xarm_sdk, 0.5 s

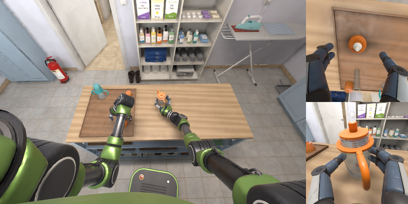R 675 31 67, 92 39 -8, 39 -92 9, 51, tips 0 -34 145, 12 33 146, -12 34 146. L 448 284 85, 0 -1 -100, -17 99 -1, 111, tips 0 65 146, 12 -64 147, -12 -62 146. Base. Camera 103 11 907, 53 8 -84, 15 -99 0
right.set_servo_cartesian([674.6, 31.5, 66.8, 130.3, -83.3, 72.7])
right.set_gripper_position(345)
right.move_thumb(0.0, -34.4, 144.9)
right.move_index(11.5, 33.3, 146.1)
right.move_middle(-11.5, 34.4, 146.1)
left.set_servo_cartesian([448.5, 283.8, 85.3, -179.6, 0.0, -170.2])
left.set_gripper_position(745)
left.move_thumb(0.0, 64.7, 145.6)
left.move_index(11.5, -63.5, 147.0)
left.move_middle(-11.5, -62.4, 146.3)
base.move(0.0, 0.0, 0.0)

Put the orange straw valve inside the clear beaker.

right.set_servo_cartesian([682.2, 16.5, 66.7, 120.6, -83.2, 80.1])
right.set_gripper_position(244)
right.move_thumb(0.0, -10.3, 138.5)
right.move_index(11.5, 13.4, 141.3)
right.move_middle(-11.5, 13.2, 141.1)
left.set_servo_cartesian([447.6, 284.4, 84.7, -179.7, -0.2, -170.1])
left.set_gripper_position(738)
left.move_thumb(0.0, 62.8, 145.7)
left.move_index(11.5, -62.1, 147.0)
left.move_middle(-11.5, -61.1, 146.4)
